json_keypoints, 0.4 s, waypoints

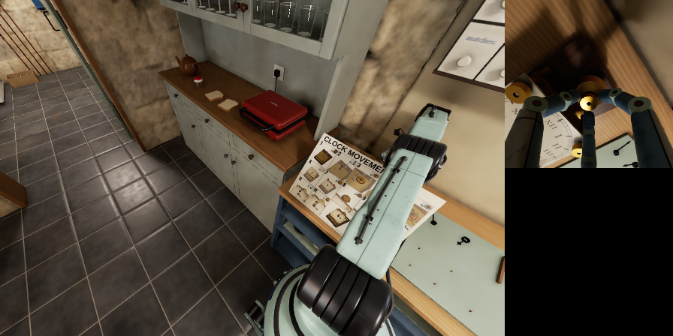R 70 -703 892, 0 3 -100, -94 -35 -1, 31, tips 0 -24 147, 21 12 147, -20 12 146. Base. Camera 32 160 1529, 51 -42 -75, -64 -77 0
{"arm": {"points": [69.7, -706.5, 1011.7, 94.3, -694.2, 892.1, 46.1, -712.3, 891.3], "thumb": [0.0, -23.7, 146.8], "index": [20.7, 12.0, 146.8], "middle": [-20.4, 11.8, 146.5]}, "base": [0.0, 0.0, 0.000]}

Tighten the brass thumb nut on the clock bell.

{"arm": {"points": [69.1, -706.8, 1015.3, 90.1, -686.8, 896.0, 50.0, -719.5, 894.7], "thumb": [0.0, -24.4, 146.9], "index": [21.1, 12.3, 146.8], "middle": [-20.0, 11.6, 146.7]}, "base": [0.0, 0.1, 0.000]}
